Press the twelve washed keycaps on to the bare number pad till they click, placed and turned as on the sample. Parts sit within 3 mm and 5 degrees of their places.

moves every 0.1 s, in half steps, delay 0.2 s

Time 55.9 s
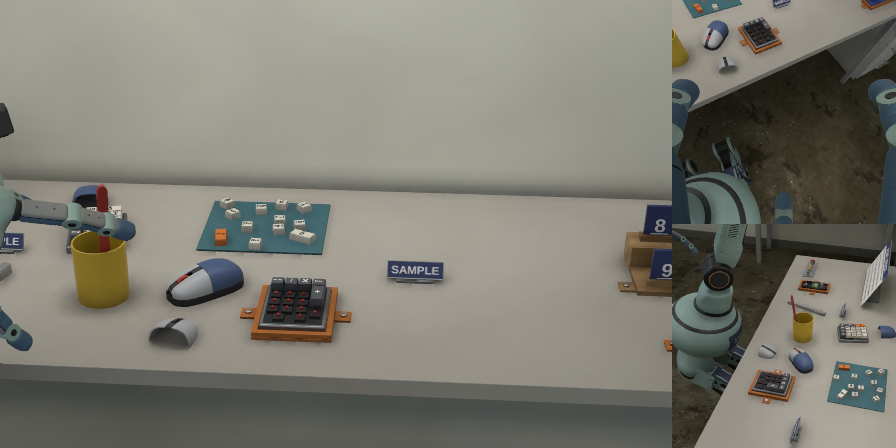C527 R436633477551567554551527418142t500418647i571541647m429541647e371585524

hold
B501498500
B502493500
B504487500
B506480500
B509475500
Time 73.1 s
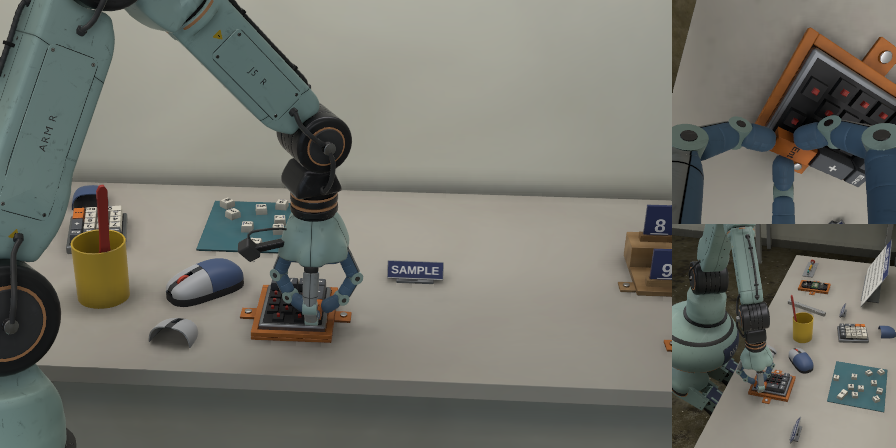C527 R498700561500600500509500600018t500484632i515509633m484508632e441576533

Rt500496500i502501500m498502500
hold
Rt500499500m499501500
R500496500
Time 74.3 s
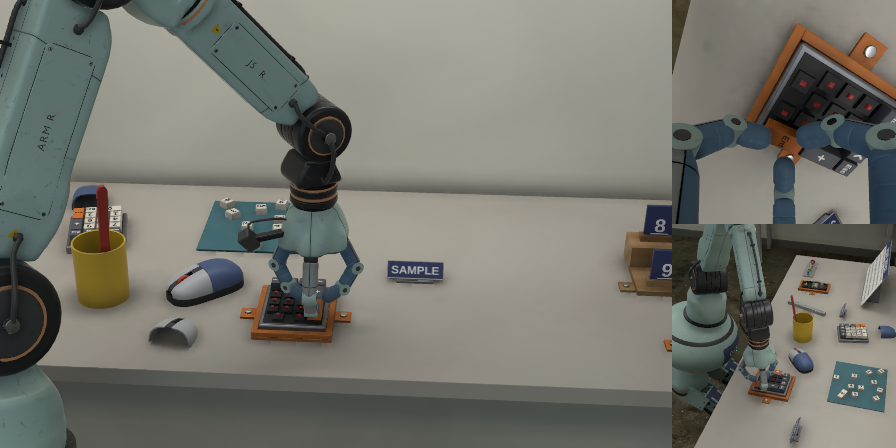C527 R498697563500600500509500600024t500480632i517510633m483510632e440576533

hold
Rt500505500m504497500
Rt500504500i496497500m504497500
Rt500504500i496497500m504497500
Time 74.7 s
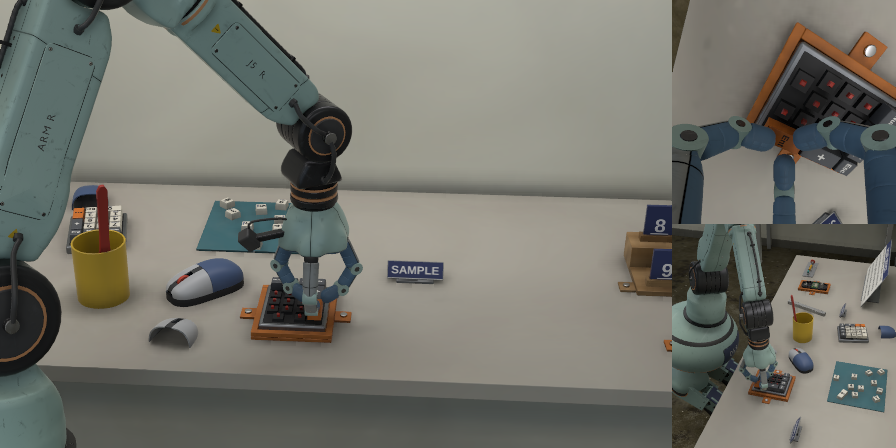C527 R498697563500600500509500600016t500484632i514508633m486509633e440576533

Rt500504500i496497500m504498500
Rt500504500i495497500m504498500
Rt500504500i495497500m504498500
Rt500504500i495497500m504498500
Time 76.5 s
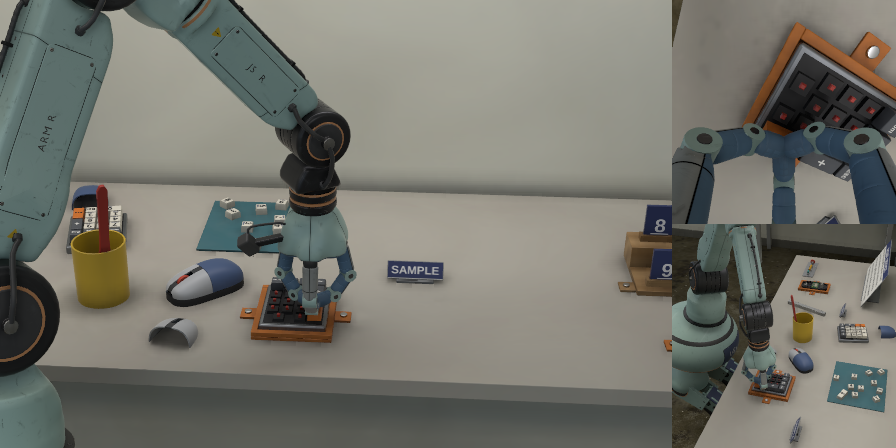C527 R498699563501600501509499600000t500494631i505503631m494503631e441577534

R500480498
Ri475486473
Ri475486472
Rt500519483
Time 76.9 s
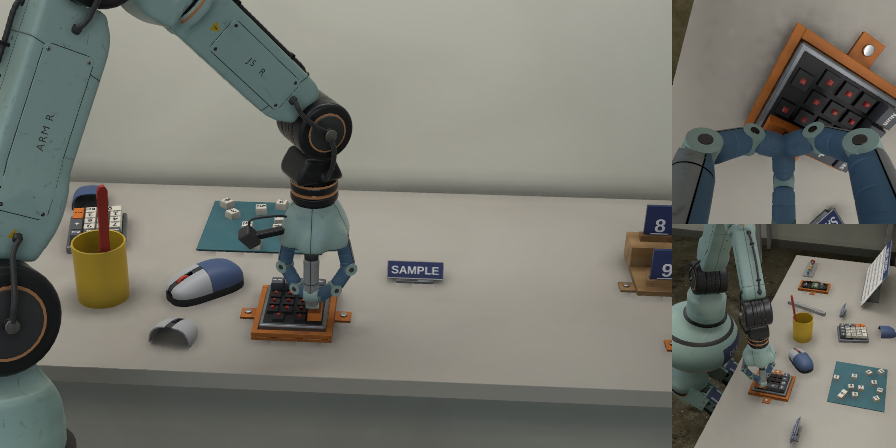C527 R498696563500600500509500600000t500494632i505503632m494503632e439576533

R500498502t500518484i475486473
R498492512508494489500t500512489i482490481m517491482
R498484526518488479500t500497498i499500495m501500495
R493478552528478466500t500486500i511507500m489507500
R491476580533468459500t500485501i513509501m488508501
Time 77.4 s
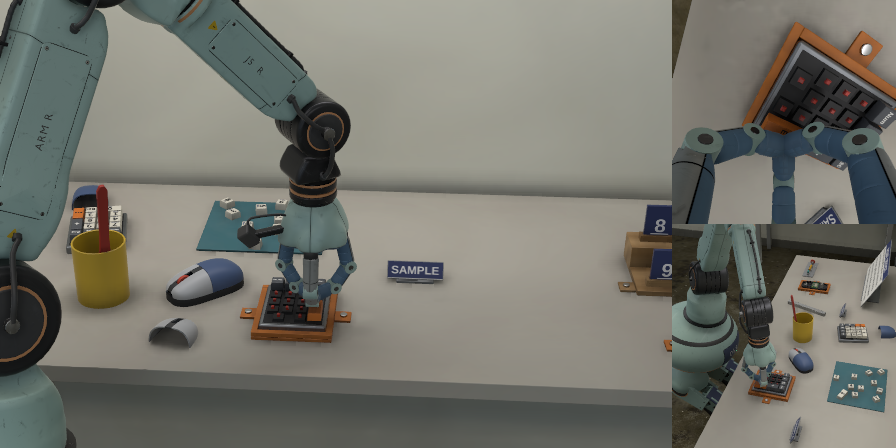C527 R498695564503600502508497600000t500494632i505503632m494503632e438575532

R491478604527458462500m489507503
R494482621517454470500t500496501
R494490633508452479500i502501501m498501501
R494500635498452488500
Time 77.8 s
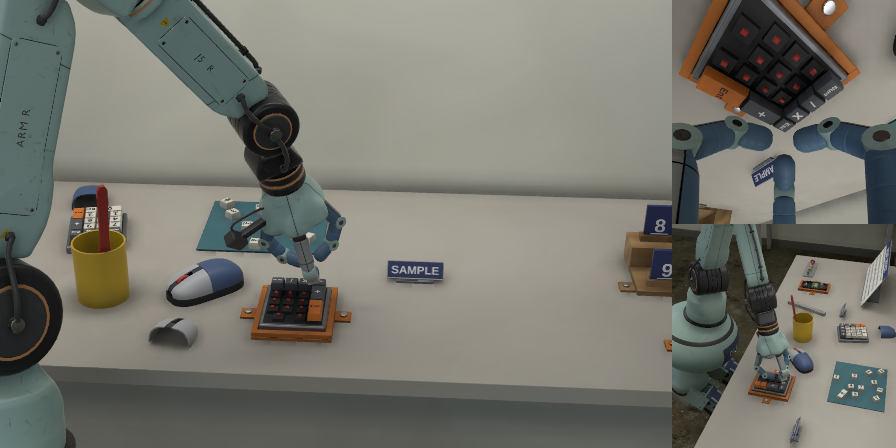C527 R497690580525593526482479596022t500480632i516510632m484509632e429572529

R492514631487452496500
R493528625477454504500t500501500i499499500
R498542599465460514500
R501548569454468523500
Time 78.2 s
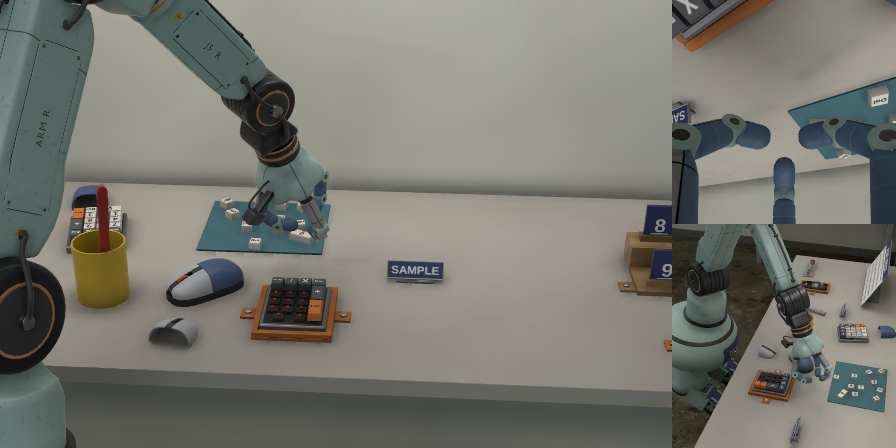C527 R495690609524591533447484584025t500479632i518511633m482511633e434577539

R502540539458480523500
R501530516468488519500
R501514504484494511500
R500504500
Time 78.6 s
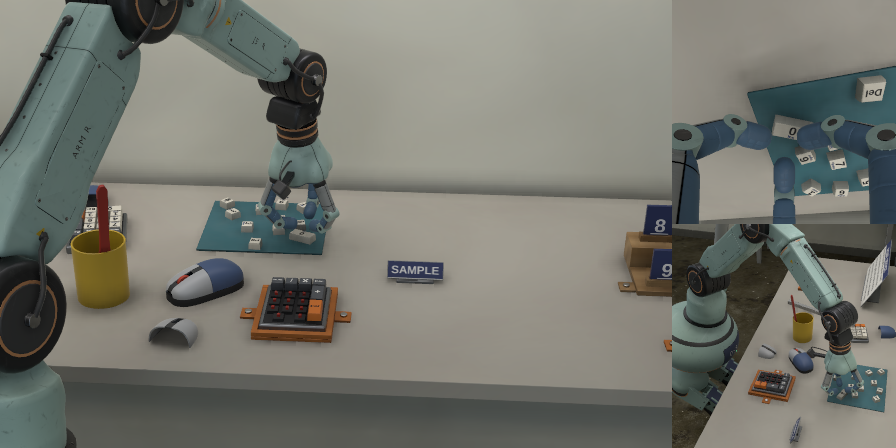C527 R494700624505600507430498572024t500480632i517510633m482511633e445595558

hold
hold
R501506496
R501510494
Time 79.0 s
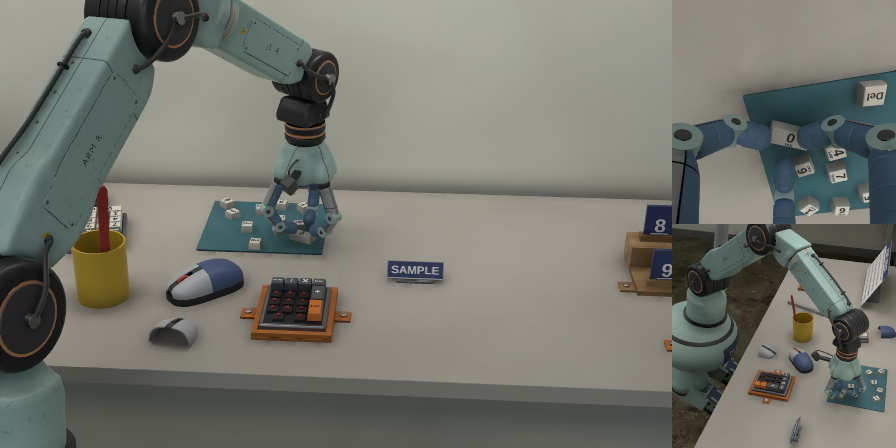C527 R494702624500600500428500570024t500480632i517510633m482511633e448599562

R501512496
R500512500
R500510500
R500508500
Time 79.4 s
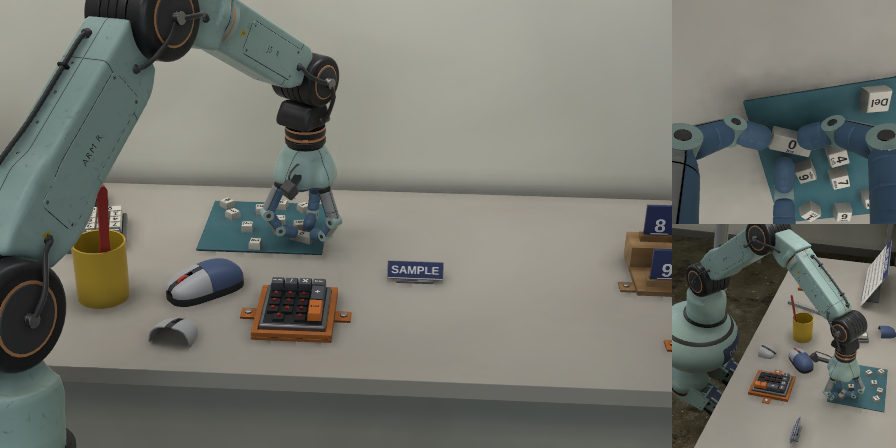C527 R494703623500600500428500570024t500480632i517510633m482511633e448600562

R500506500
hold
hold
hold
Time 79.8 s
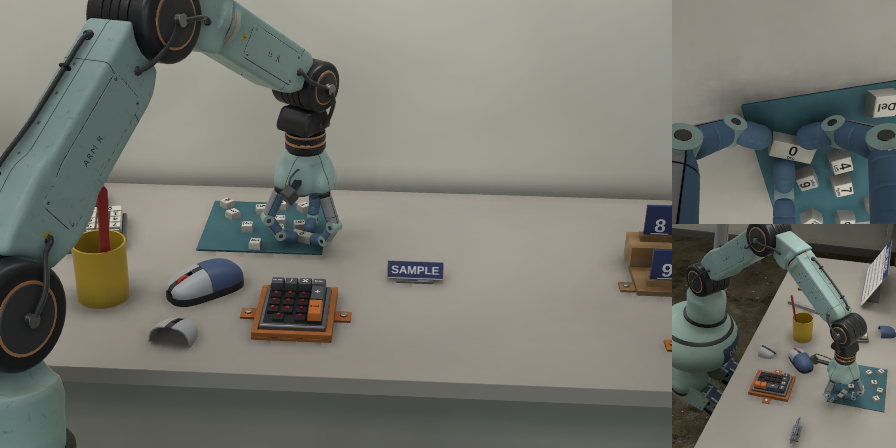C527 R494705624500600500428500570024t500480632i517510633m482511633e448600562

Rt500504500i496497500m504497500
hold
Rt500504500i496497500m504497500
Rt500499500i499499499m501499499
Rt500500499i498499498m502499498
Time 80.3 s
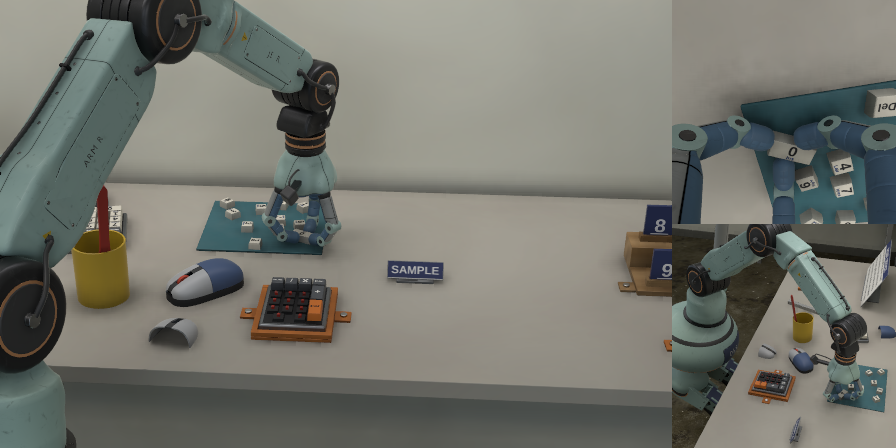C527 R494705624500600500428500570019t500483633i515509633m484509633e448600562

Ri498500498
R500494500
R500484500
R499474496502508498500
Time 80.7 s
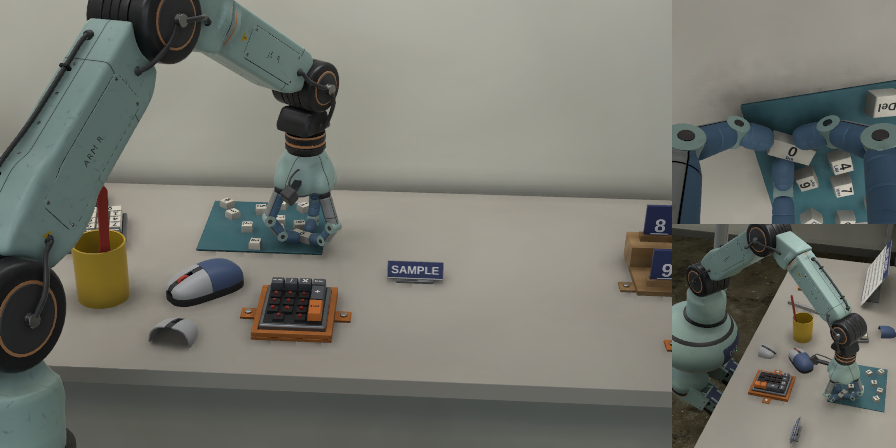C527 R494705624500600500428500570019t500483632i515508633m484509633e448600562

R497466491509524493500
R495460479522546490500
R492454460535566488500m502500499
R487454443540578491500
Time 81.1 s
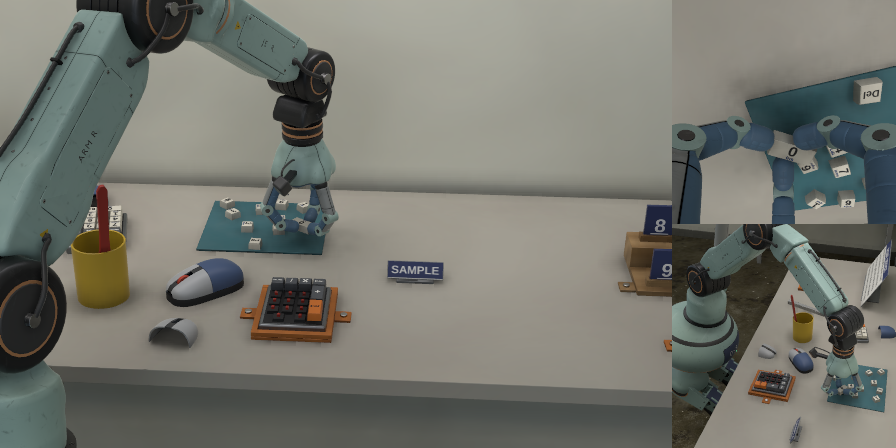C527 R494699623503600505438498578019t500483632i515508633m484509633e446596559

R485460431543582495500
R486472425542584503500
R487480421537584510500
R485486418529582519500
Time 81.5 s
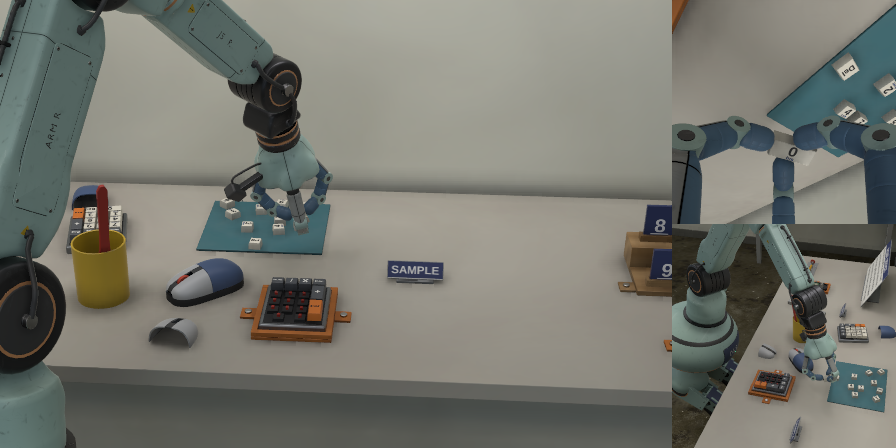C527 R492690611519594529489472595019t500483632i515508633m484509633e435579543

R485490418522582526500
R487496421517580529500
R487502421515580529500
R487506421511582530500
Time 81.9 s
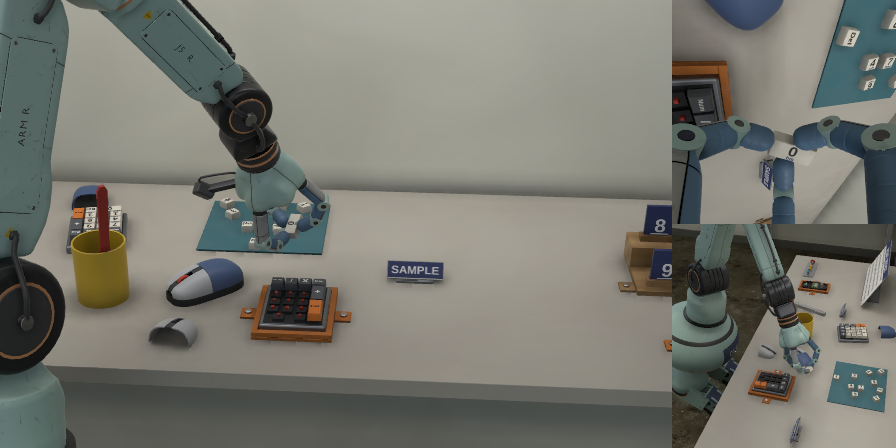C527 R489686593526590535551457574019t500483632i515508633m484509633e426571529

R487510423505582533500
R488518425498582536500
R492524430489584539500
R492528440484578538500
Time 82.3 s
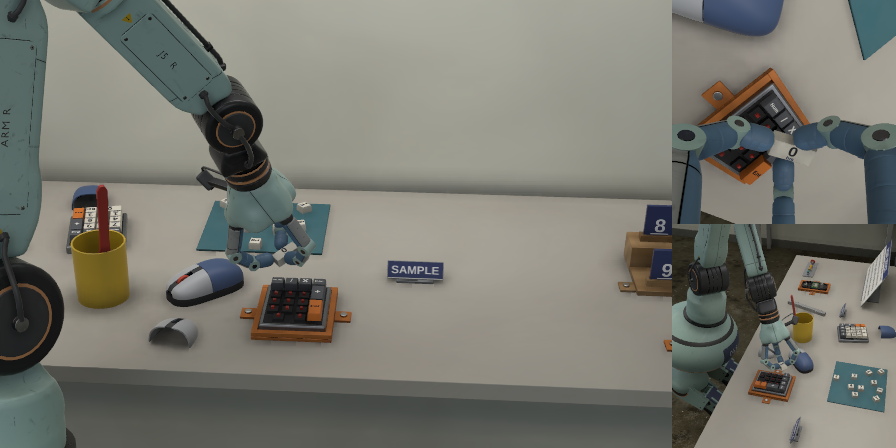C527 R487688578524593528588467533019t500483632i515508633m484509633e421569523

R495530455478564533500
R497528471479548527500
R500520488485530518500
R501512496490516511500
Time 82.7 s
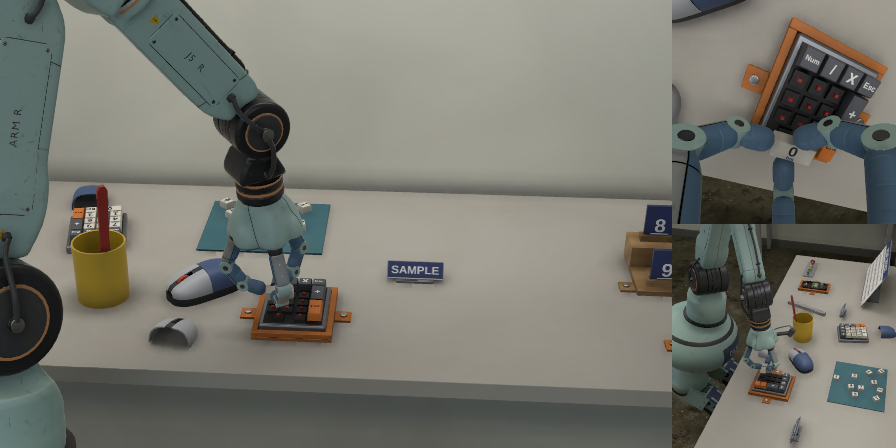C527 R484694563506600506597495476019t500483632i515508633m484509633e426570526

hold
hold
hold
hold
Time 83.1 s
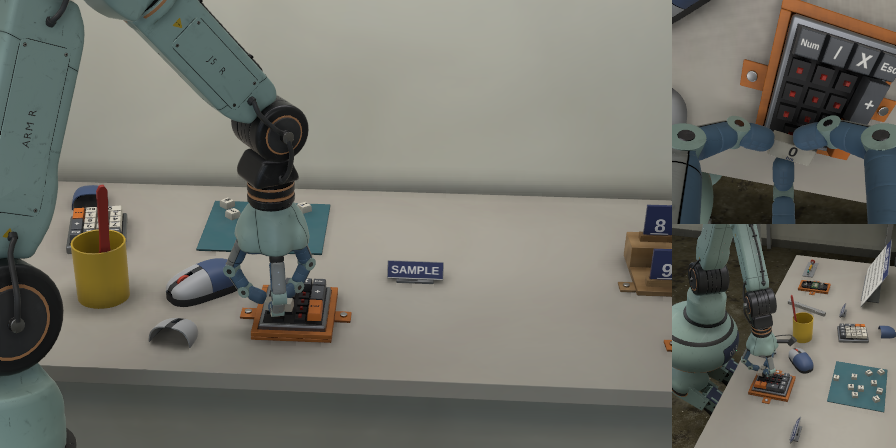C527 R484697562500600500594500467019t500483632i515508633m484509633e431572530

hold
R498500502
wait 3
R500504500500492500500
R500508502500484500500
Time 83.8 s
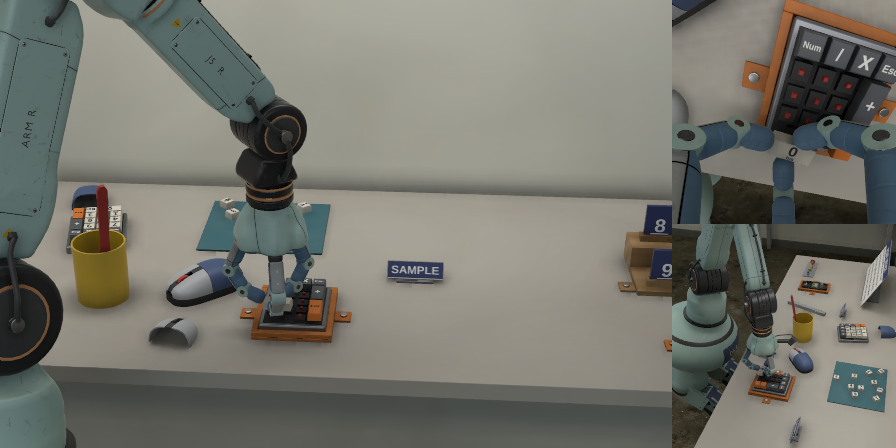C527 R484697562500600500594500467019t500483632i515508633m484509633e431572530

R500512502500488500500
R500512500
R500510500
R500508500
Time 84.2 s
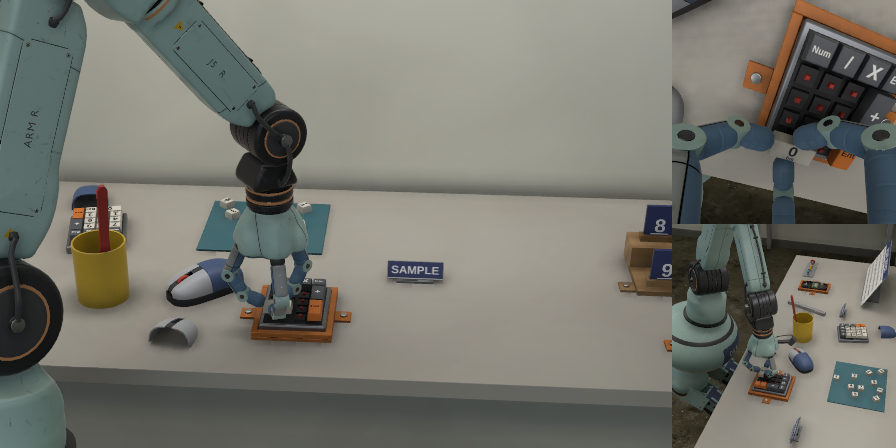C527 R484698563500600500596500474019t500483632i515508633m484509633e432573530

hold
hold
hold
hold
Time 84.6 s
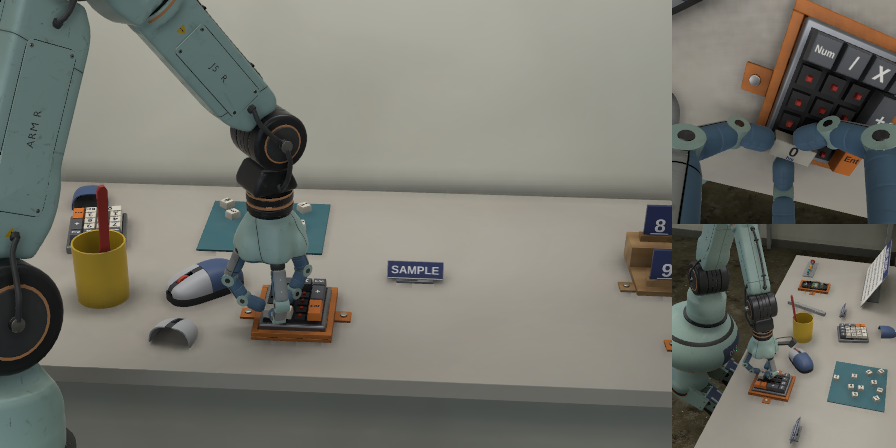C527 R484700563500600500596500474019t500483632i515508632m484509633e433573531

hold
hold
hold
hold
hold
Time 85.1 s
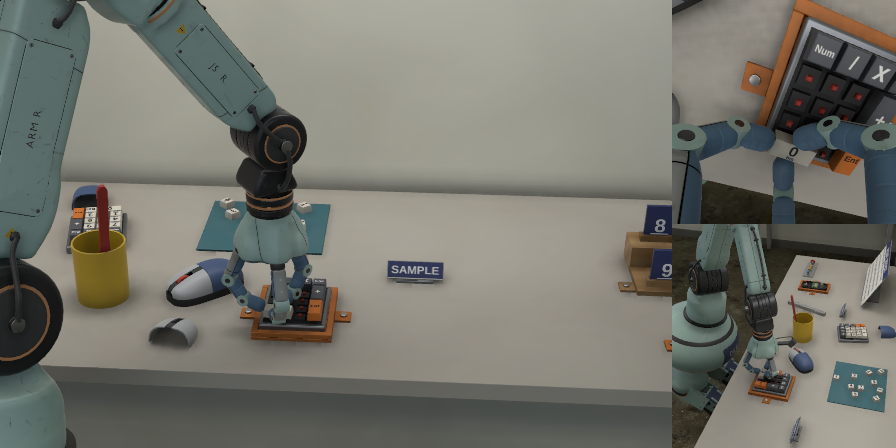C527 R484700563500600500596500474019t500483632i515508633m484509633e433573531

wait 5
R500498498500492500500
R500496498500486500500
R500500500
hold
hold
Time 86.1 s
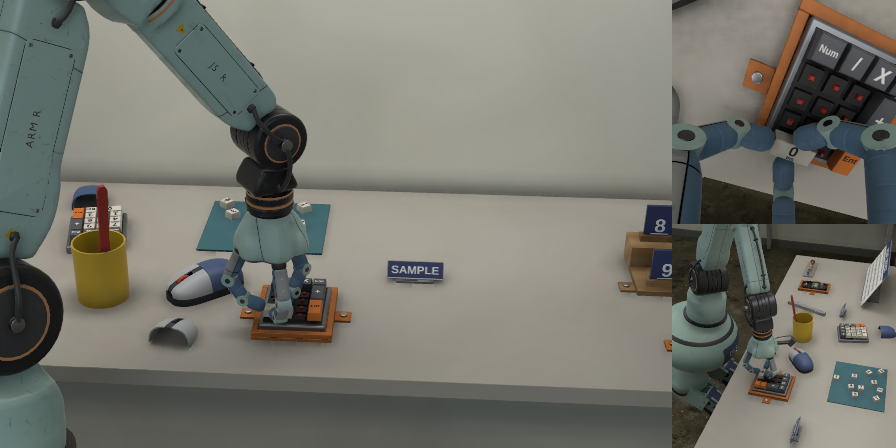C527 R484699562500600500598500479019t500483632i515508633m484509633e432573531

hold
hold
hold
hold
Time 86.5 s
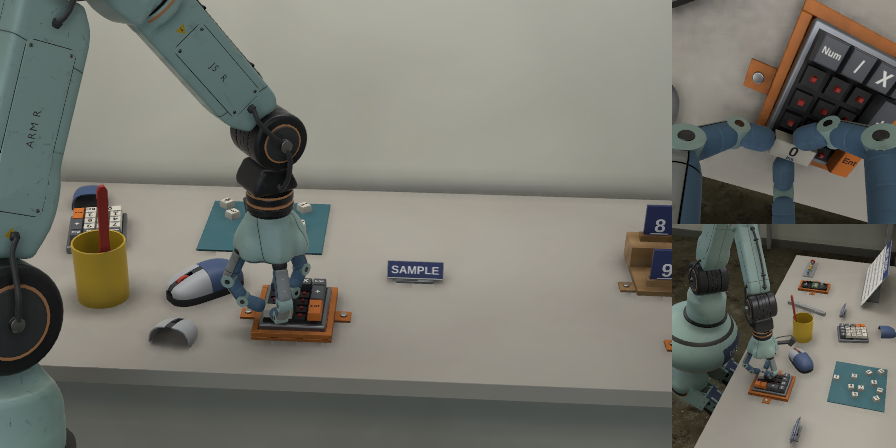C527 R484700562500600500598500480019t500483632i515508633m484509633e433573531

Ri499500499
Rt500499501i500501500m501500500
Rt500498501i502501500m499501500
R500502500t500497501i502502500
Rt500498500
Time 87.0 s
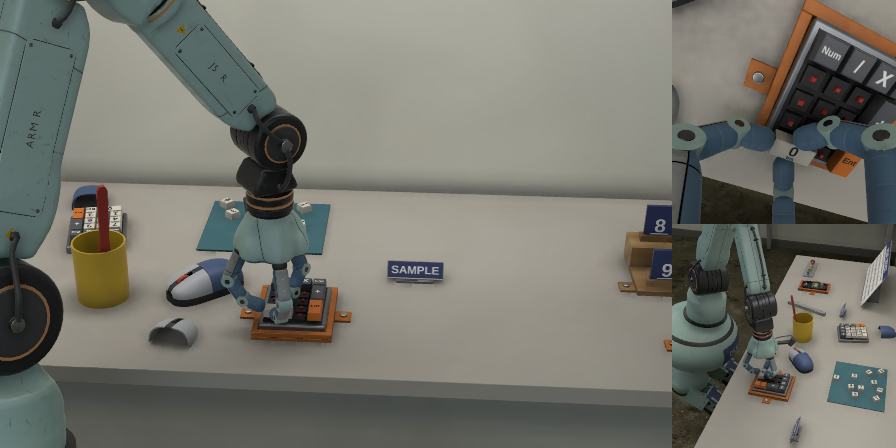C527 R484700562500600500598500480019t500483632i515508632m484509633e433573531

hold
R500494500
R500484500
R504482499
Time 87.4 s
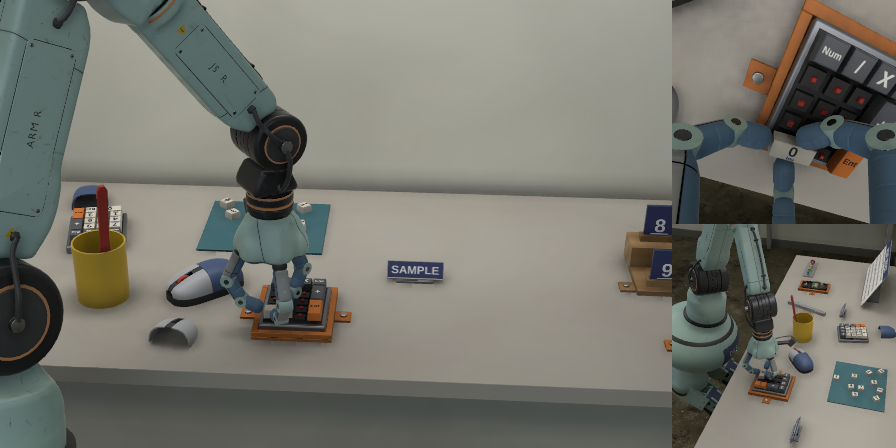C527 R484700562500600500598500480023t500480633i517510632m483510633e433573531

R511492496
R513498496
R508500499
hold
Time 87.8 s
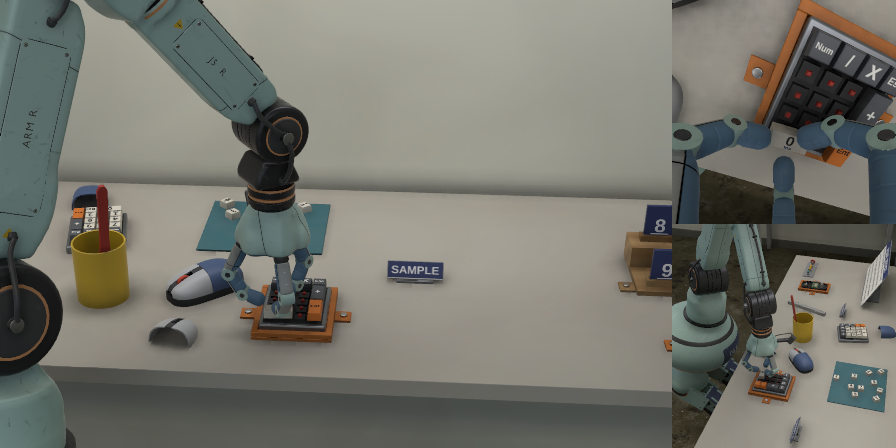C527 R485697562500600500598500480023t500480633i517510632m483510633e432573530

hold
Rt500506500i496497500m505498500
hold
Ri496497500m505497500
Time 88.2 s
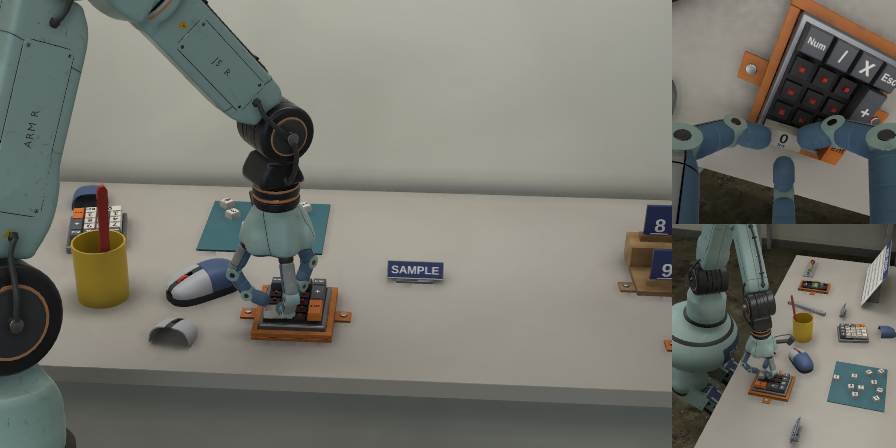C527 R486697562500600500598500480023t500480633i517510632m483510633e432573530

Rt500504500i496497500m505497500
Rt500504500i496498500m504497500
Rt500504500i496498500m505497500
Rt500504500i495498500m505497500
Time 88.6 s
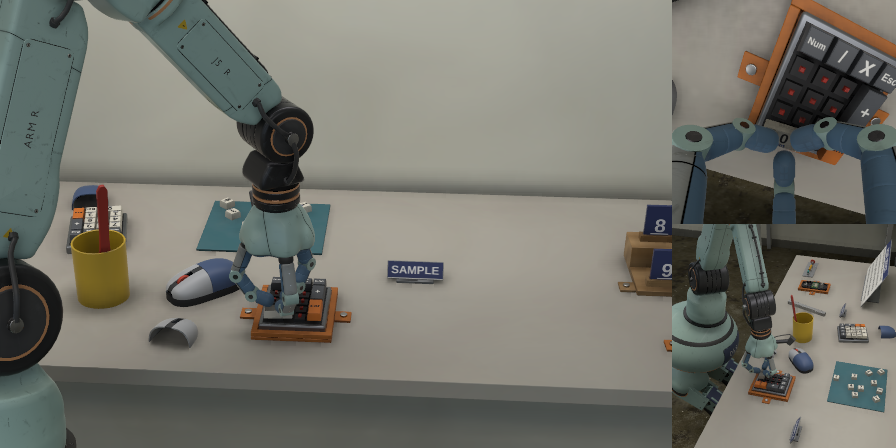C527 R486697562500600500598500480010t500487633i512507633m489507633e432573530

Rt500505500i496498500m505497500
Rt500505500i496497500m504497500
Rt500503500i497498500m501499499
Rt500503498i496497497m505497496
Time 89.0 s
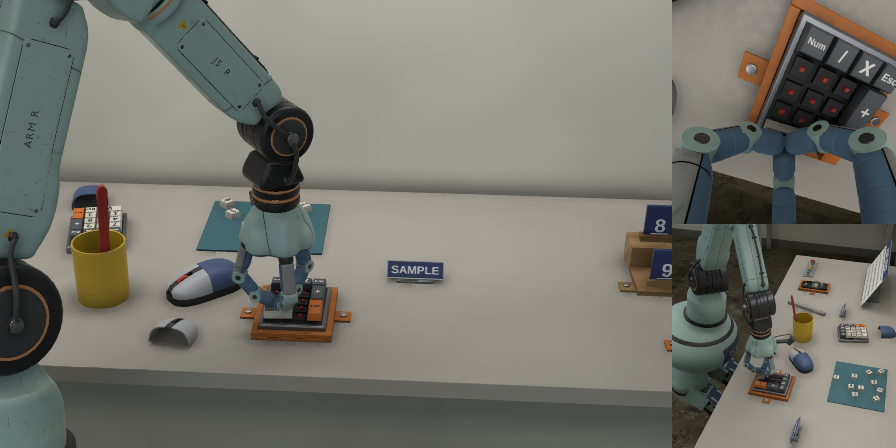C527 R486697562500600500598500480001t500492633i508505633m493504634e432573530

R498502500i495497496
R498504500
R500506500t500503498i496498497
R500506500m505497497
R500504500500506500500
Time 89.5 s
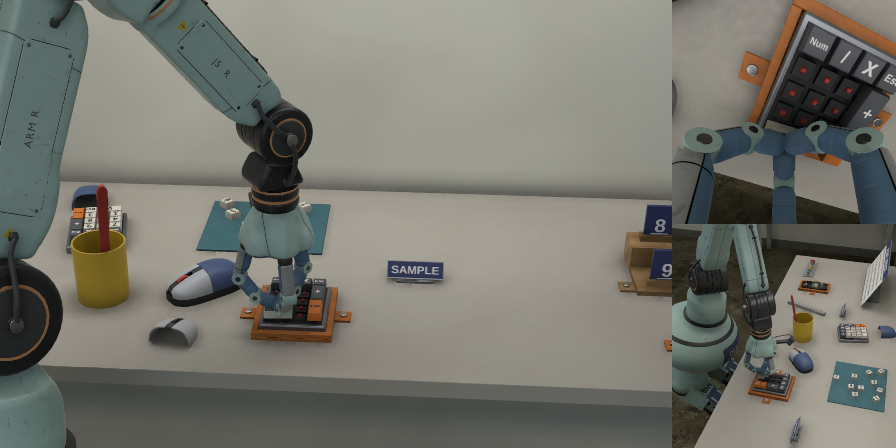C527 R486698562500600500598500480000t500493633i507504633m494504634e432573530

R500504500500514500500
hold
hold
R500494500
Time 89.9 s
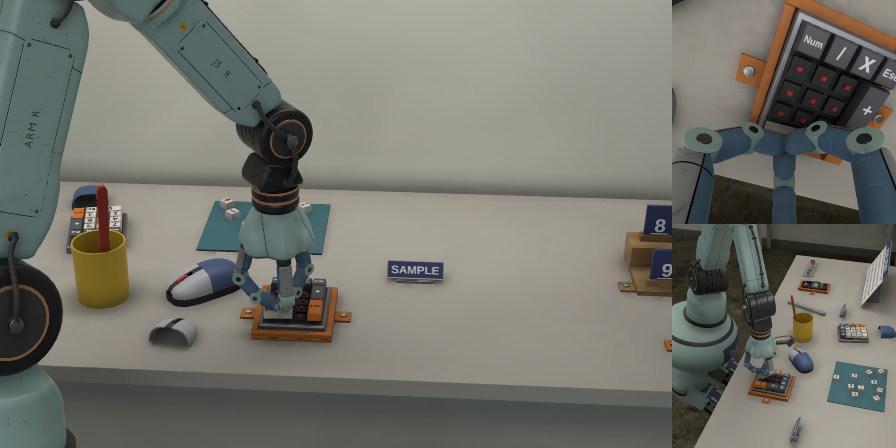C527 R486698562500600500597500474000t500493633i507504633m494504633e433573530

R500484500
R500478500
R500476500t500502498
hold
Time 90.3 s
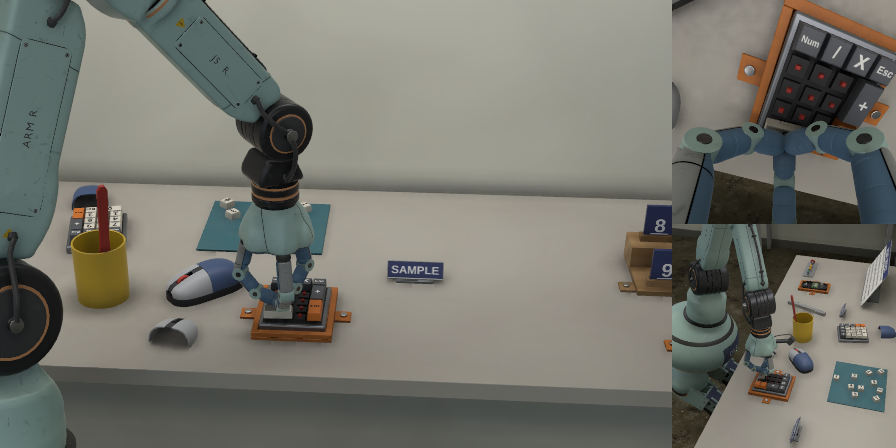C527 R486696562500600500596500474000t500493633i507504633m494504634e432573530

R500496500
R500500500m504498496
Rm504498497
R500502500
R500514500
R502526500
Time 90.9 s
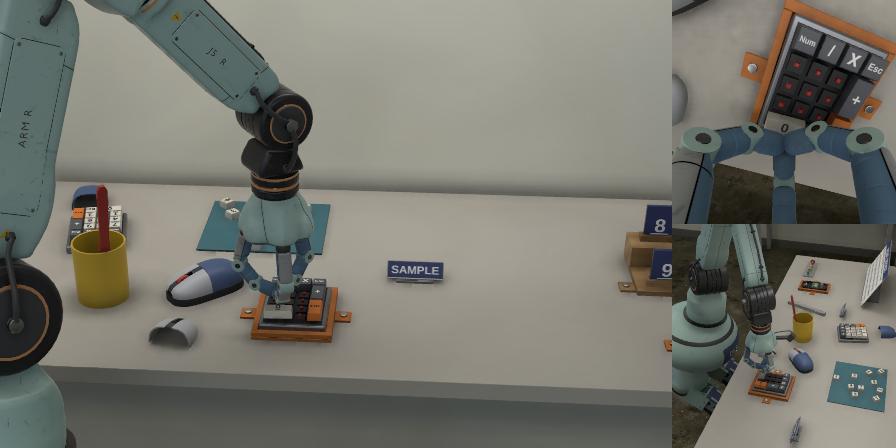C527 R486693562500600500596500474000t500492633i507504633m494504633e430572528

R502528500
R500526500
R498520500
R498520500t500505497i492495495m508496495
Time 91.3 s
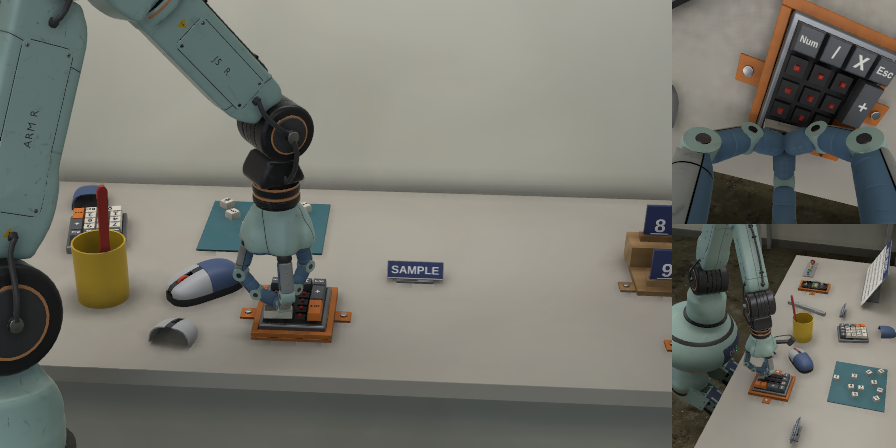C527 R486697562500600500596500474000t500492633i507504633m494504633e433573530

R500522500t500513491i482490486m518490485
R500524500t500519485i475486475m525486474
Rt500519485i476486475m525486474
R498518502m525485475
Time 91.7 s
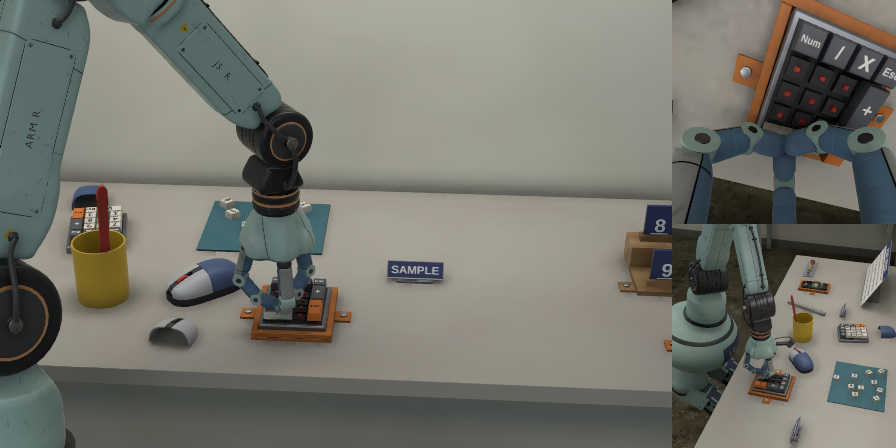C527 R486699562501600500596499474000t500494631i506503631m495503631e433573531

R498500502
R498482502i476486476
R500480502t500519484m525485473
Ri476487474
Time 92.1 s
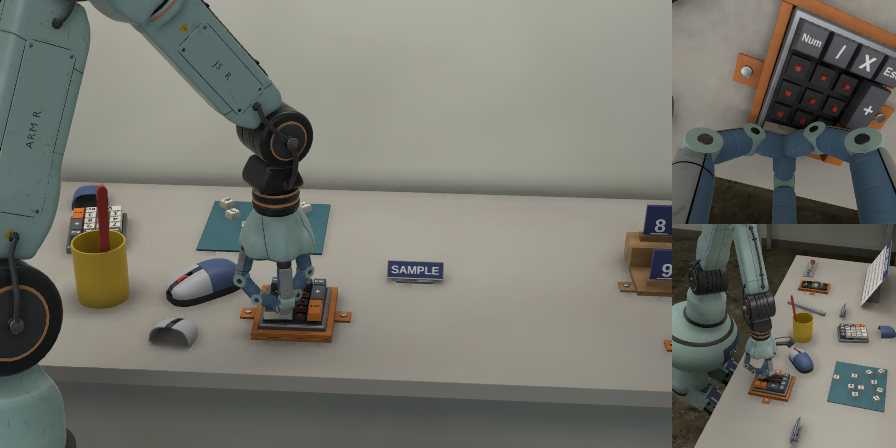C527 R486698562500600500596500474000t500494631i506503631m495503632e433573531

hold
hold
hold
R498492510507506495500
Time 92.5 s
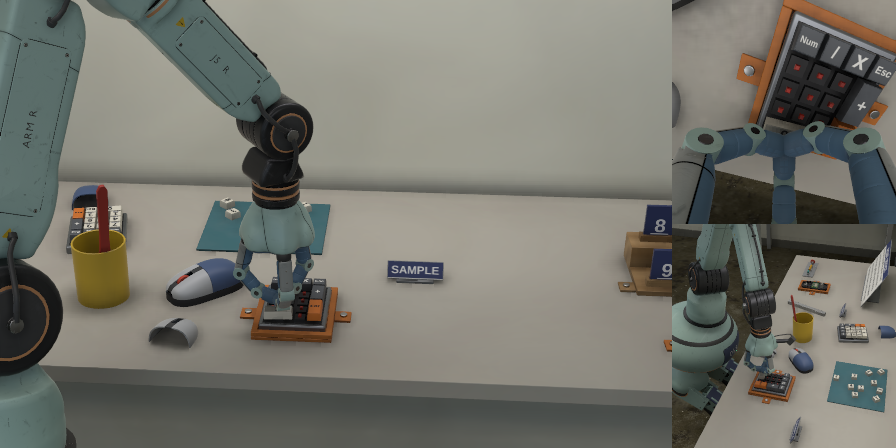C527 R486696562500600500596500474000t500494632i506503632m495503632e432573530

R496484526514514488500t500511489i483491483m517490482
R491478551523522482500t500496498i499500495m501500495
R487476577534530479500t500486500i511508500m488508500
R488478597541538483500t500485501i513509501m487509501
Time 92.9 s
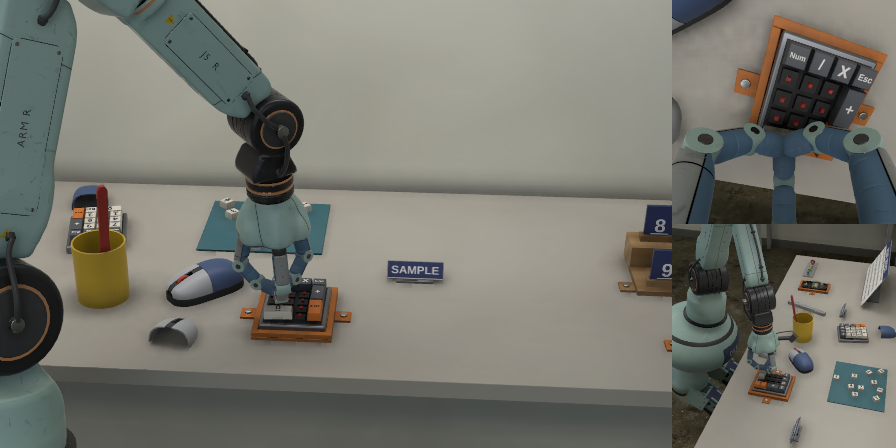C527 R486694566506600507594496467000t500494632i506503632m495503632e429571528

R487480615542542489500i511508503
R485484623536542500500t500495501i506503502
R485488627531542509500t500499501
R487494628526542516500
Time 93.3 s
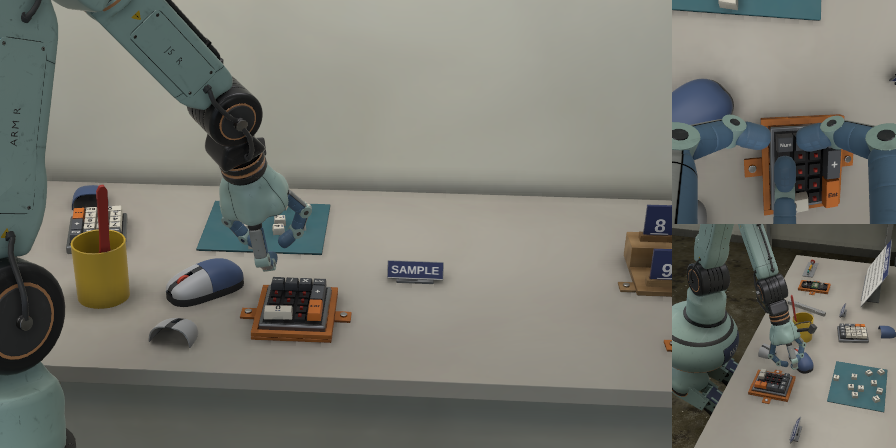C527 R483689589522593530581500441025t500479632i517511632m483511632e423570526

R486498630521542522500t500501500m500499500
R486506632514542525500
R486512632506542527500i499500500
R488522630491542531500t500501500i499499500m501499500
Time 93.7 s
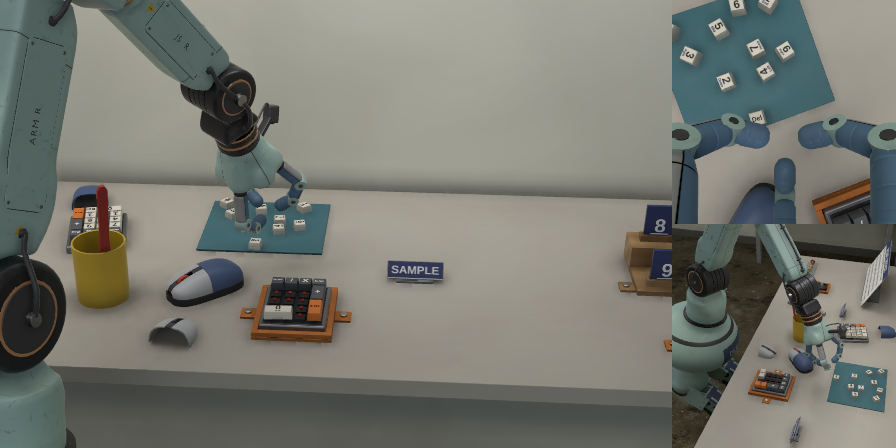C527 R480688616521590538557520420026t500479633i518511633m482511632e427574536

R490532620476540533500
R494542598467536529500
R497544568463528524500
R498536538469520517500
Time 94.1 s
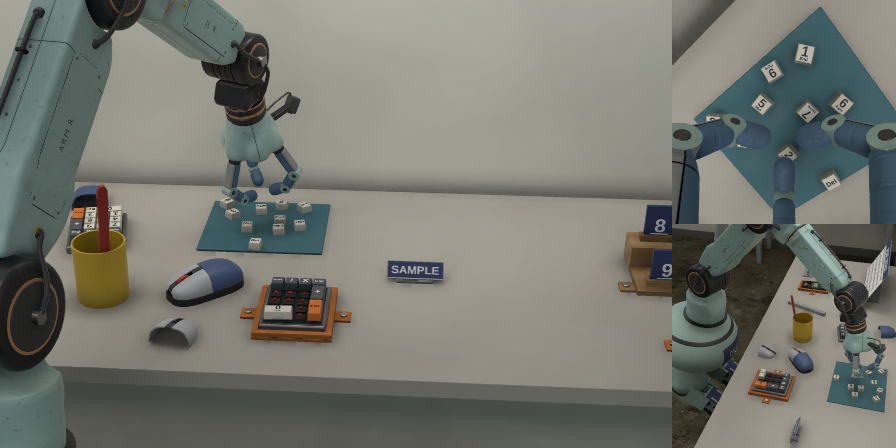C527 R477694642510597522525519405024t500480632i517510633m483510632e435589557

R499526518476512510500
R499512506489506506500
hold
R502500500500500500500
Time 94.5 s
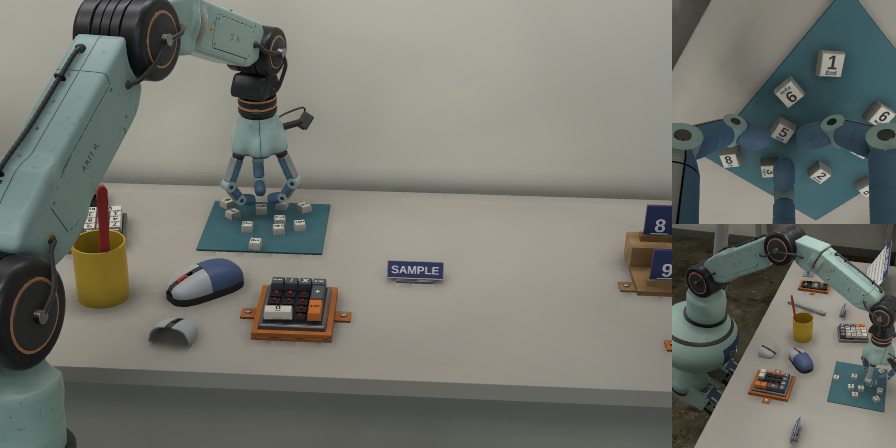C527 R476701649501600500510500401024t500480632i517510633m483510632e441609573

hold
R500500500
R500500500
R500510498
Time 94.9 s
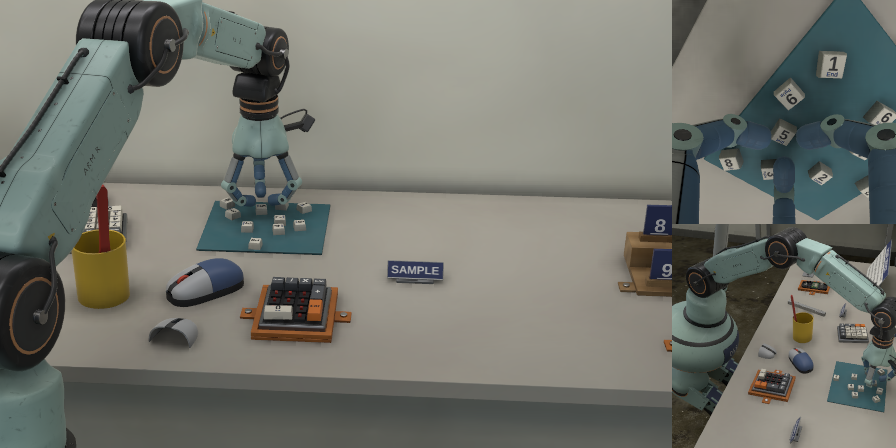C527 R477701649500600500510500400024t500480632i517510633m483510632e442611574

R500520498500498500500
R500518498
R500512500
hold
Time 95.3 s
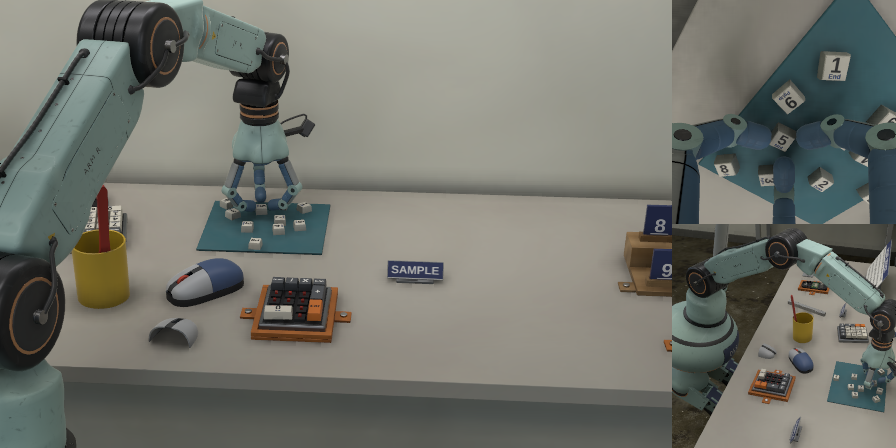C527 R477704649500600500511500401024t500480632i517510633m483510632e442612574

hold
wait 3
R500500498
hold
hold
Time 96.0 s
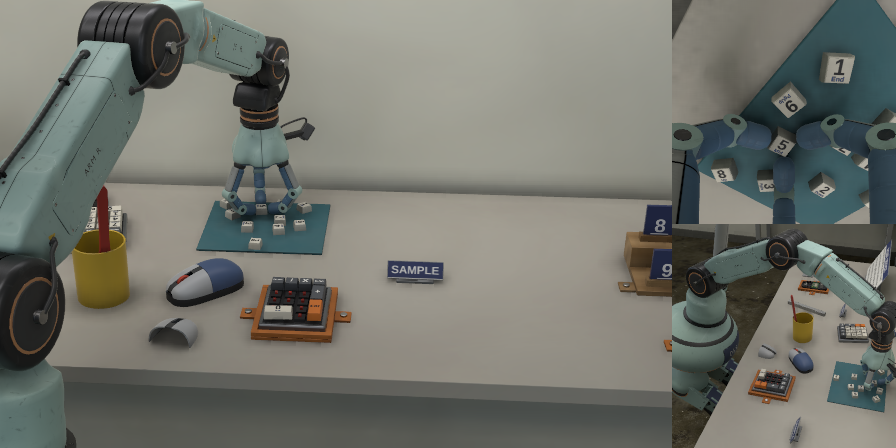C527 R477705649500600500511500401024t500480632i517510633m483510632e442612574

hold
Rt500504500i496498500m504498500
hold
Rt500504500i496498500m504498500
Rt500504500i496497500m504497500
Rt500499500i499499500m501499500
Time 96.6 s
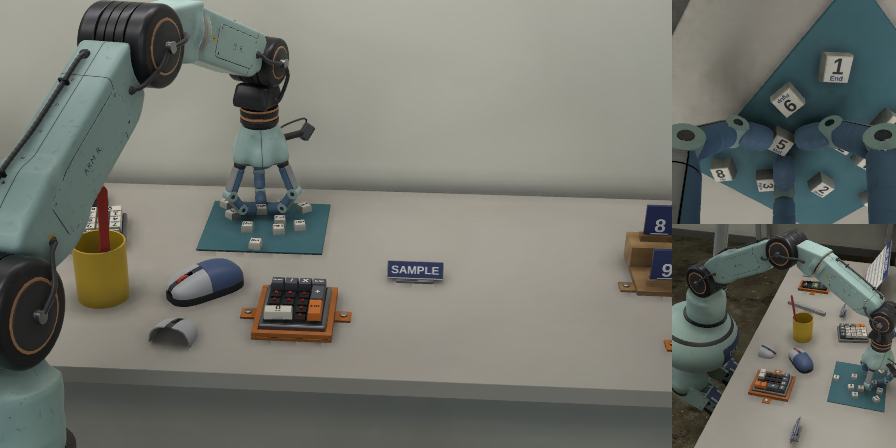C527 R477705648500600500511500401018t500483632i515509633m485509632e442612574

Rt500500499i499499499m501499499
R502496500
R502484500
R501468494507494497500i499500499m501500499
R501456482518484491500
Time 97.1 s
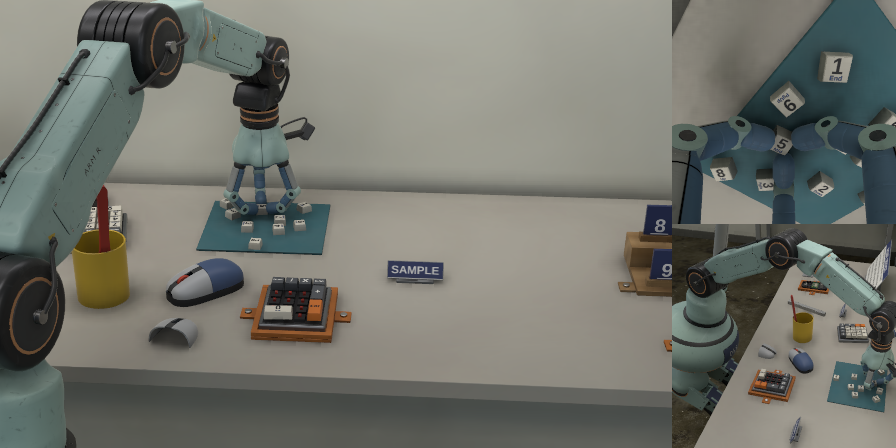C527 R477704648500600500511500401016t500483632i514507633m486508633e442612574

R505450458529470485500
R508448428537460476500
R513450401538454468500
R514460383528450464500
